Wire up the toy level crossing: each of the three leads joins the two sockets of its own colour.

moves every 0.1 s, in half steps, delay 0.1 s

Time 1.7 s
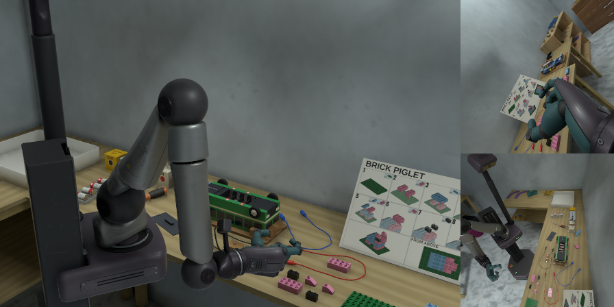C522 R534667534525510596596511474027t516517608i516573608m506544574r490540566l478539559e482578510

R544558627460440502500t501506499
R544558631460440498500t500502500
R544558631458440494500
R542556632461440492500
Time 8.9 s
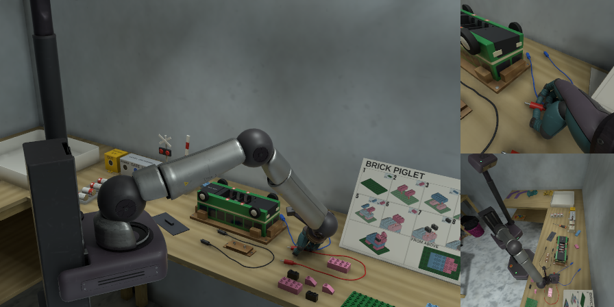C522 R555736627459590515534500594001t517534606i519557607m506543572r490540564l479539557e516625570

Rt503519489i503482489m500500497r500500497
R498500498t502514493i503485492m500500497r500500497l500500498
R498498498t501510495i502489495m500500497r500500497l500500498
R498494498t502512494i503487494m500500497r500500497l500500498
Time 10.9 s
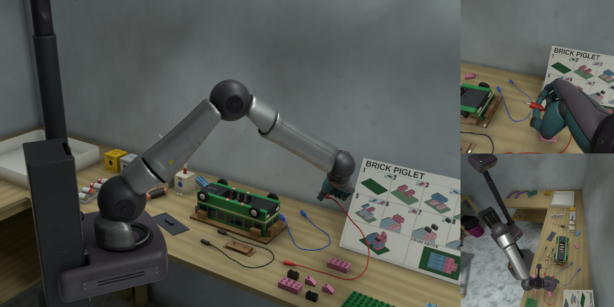C522 R571676615466587536573501568002t517534606i518557608m506545562r490543556l478542550e497586560

R443394503505534507500e402418495
R435392506506534505500e392420494
R431392510506534505500e384424491
R431388510508534505500e383432485
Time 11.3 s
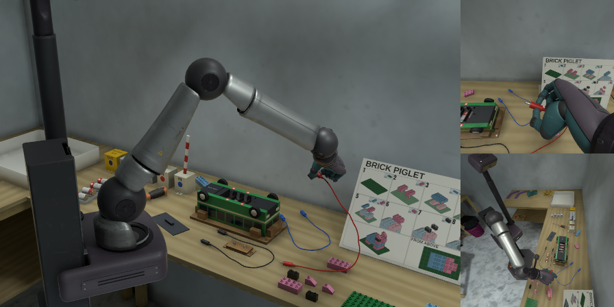C522 R563661616470585543583501555002t518534606i519557608m506545562r490543556l478542550e480573559

R433388510508534505500
R437384510508534505500
R443380509508534505500
R451378507508534505500
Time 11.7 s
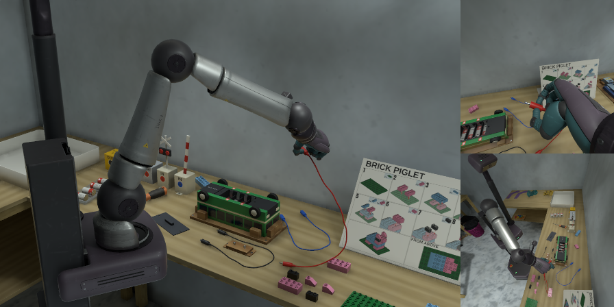C522 R552641619478582553593501537002t518534606i519557608m506545562r490543556l478542550e462564555

R457376506510534503500t502513493i502488493
R462378502510534503500
R462380500510534503500t502512494i500488494
R458386496506534503500i496489494
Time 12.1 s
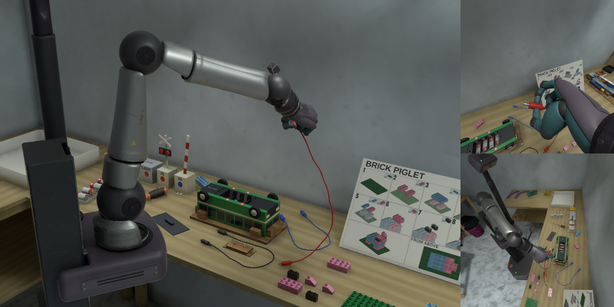C522 R546622620487579560598502519001t516534606i526555608m506545562r490543556l478542550e447560549

R456394494504534502500t504514492i495489493
R453402490502536500500
R449410485502536500500t505516490i497486491
R443420483500536500500t505518489i502484490
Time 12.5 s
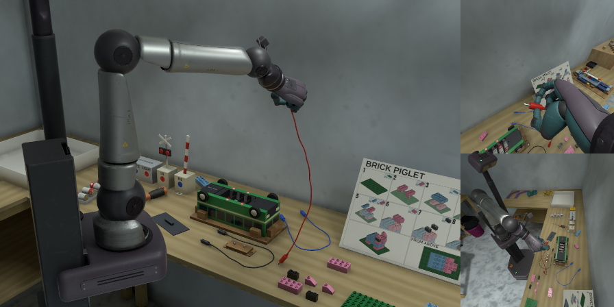C522 R540606620498578562600502500001t518534606i519556608m506545562r490543556l478542550e437559540

R438430480500534500500t503516491i503486492
R434444478500534502500t502513493i502488493
R432454476500536502500i502489494
R430466475500536502500t502512494r499501500
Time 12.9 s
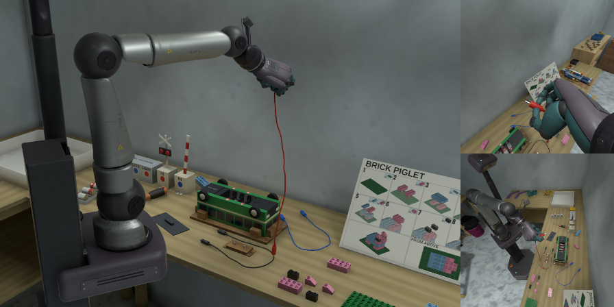C522 R531597617508578562599503484002t519534606i522556609m506545562r490543556l478542550e429560531

R432476476498536500500t502515492i500486491
R434486476498534500500t502517491i504485490
R438492476500534500500t502519489i504483488
R446496479500534500500
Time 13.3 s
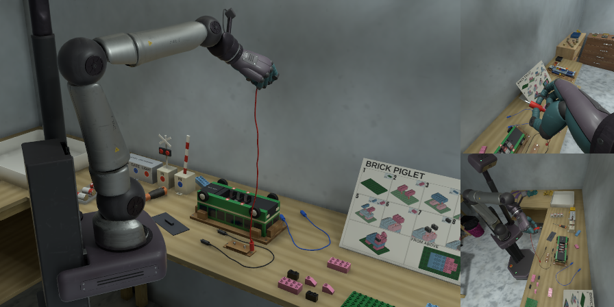C522 R521594614519579559594503466001t519535606i518556608m506545562r490543556l478542550e424561525

R454498480500534500500
R465500483500532502500t501517491i503485490
R473500485500526502500t501516491
R483498490500518502500t501512494i502489493r500500499
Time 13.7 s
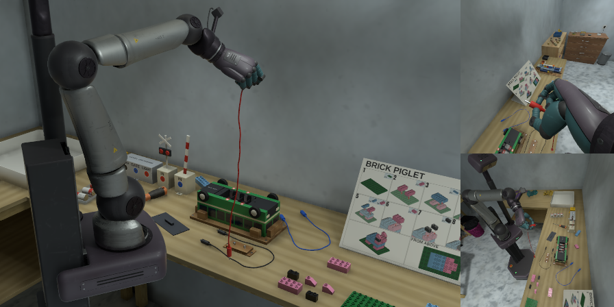C522 R514594611529579555586503449001t519535606i519557608m506545562r490543556l478542550e421562524

R489498493
hold
R496500496
hold
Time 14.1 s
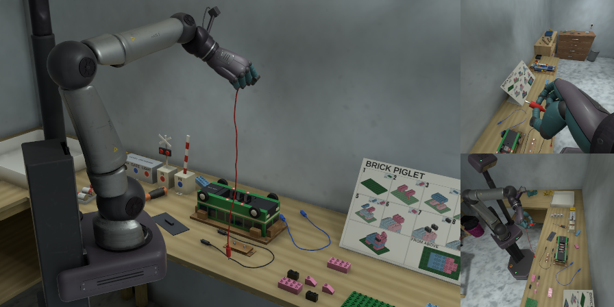C522 R512593610532579553583503444002t518535606i518557608m506545562r490543555l478542550e421562524

hold
R500500498
hold
hold
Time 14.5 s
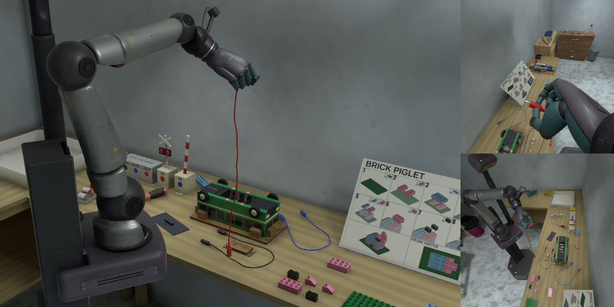C522 R512594610532579553583503444002t518535606i518557608m506545562r490543555l478542550e421562524

hold
hold
R502500498
hold
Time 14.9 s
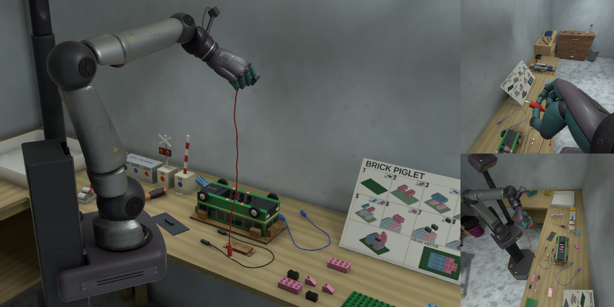C522 R512594610532579553583503444002t518535606i518557608m506545562r490543555l478542550e421562524

Rt500512494i502488493
hold
hold
hold
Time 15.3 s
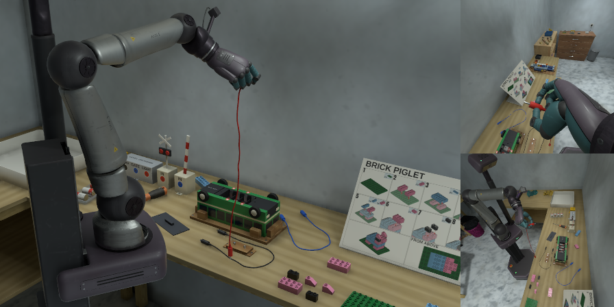C522 R512594610532579553583503444001t517535606i522557608m506545562r490543555l478542550e421562524

hold
B498504500
B494510500
B489519500
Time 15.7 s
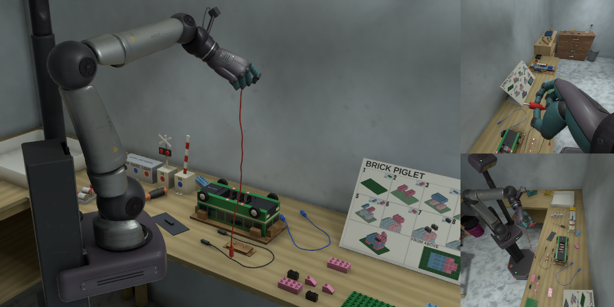C522 R512594610532579553583504444001t516535606i522556608m506545562r490543555l478542550e420562525

B485527500
B481534500
B477540500
Rt504512494 B473545500
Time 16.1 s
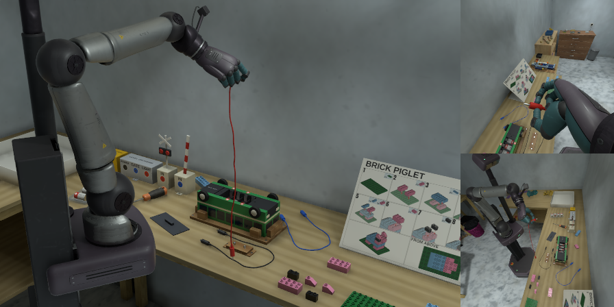C522 R501594618532579553583504444001t516535606i522556608m506545562r490543555l478542550e407562534

B470551500
B468555500
B467559500
B465561501
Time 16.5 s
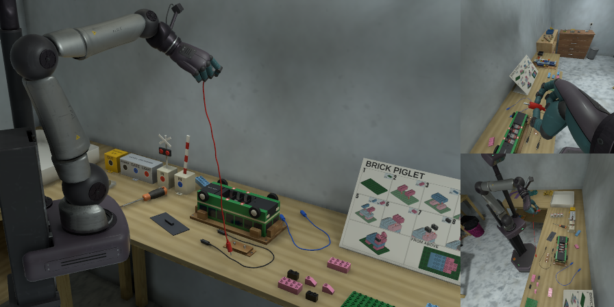C522 R478594635532579553583503444002t517534607i522556608m506545562r490543555l478542550e386562550

B464563501
B463563500
B464563500
B465562500
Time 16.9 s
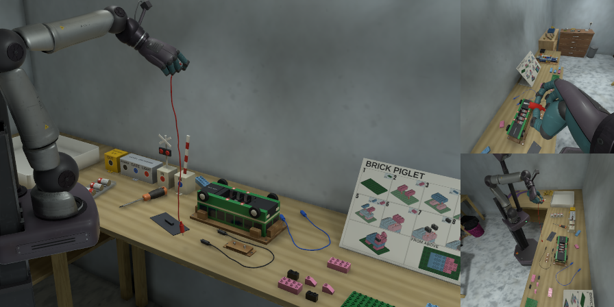C522 R456594651532579553583503444002t517534607i522556608m506545562r490543555l478542550e362562568

B466560500
B468556500
B470552500
B473547500
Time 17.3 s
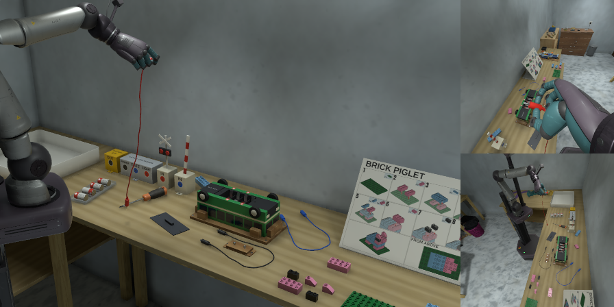C522 R431594670532579553583503444002t517534607i522556608m506545562r490543555l478542550e340562584

B476541500
R502500496 B480535500
B484528500
B488520500
